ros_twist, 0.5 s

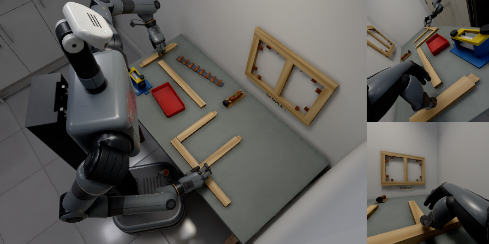R 344 -103 53, 53 63 -57, 82 -21 53, 25, tips 17 26 124, 25 67 124, 6 67 124, -13 40 67. L 231 628 76, 1 -3 -100, -45 89 -3, 45, tips 17 -16 123, 26 -77 125, 6 -77 125, -13 -40 67. Base. Camera 251 -516 1226, 4 49 -87, 99 -16 -5

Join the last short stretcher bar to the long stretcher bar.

right_twist: {linear: {x: 0.000, y: 0.000, z: 0.000}, angular: {x: 0.00, y: 0.00, z: 0.00}}
right_gripper: {position: 0.025}
right_thumb: {thumb_x: 0.000, thumb_y: 0.000, thumb_z: 0.000}
right_index: {index_x: 0.000, index_y: 0.000, index_z: 0.000}
right_middle: {middle_x: 0.000, middle_y: 0.000, middle_z: 0.000}
right_ring: {ring_x: 0.000, ring_y: 0.000, ring_z: 0.000}
left_twist: {linear: {x: -0.013, y: 0.024, z: -0.023}, angular: {x: 0.00, y: 0.00, z: -0.01}}
left_gripper: {position: 0.045}
left_thumb: {thumb_x: 0.000, thumb_y: 0.000, thumb_z: 0.000}
left_index: {index_x: 0.000, index_y: 0.000, index_z: 0.000}
left_middle: {middle_x: 0.000, middle_y: 0.000, middle_z: 0.000}
left_ring: {ring_x: 0.000, ring_y: 0.000, ring_z: 0.000}
cmd_vel: {linear: {x: 0.000, y: 0.000}, angular: {z: 0.000}}
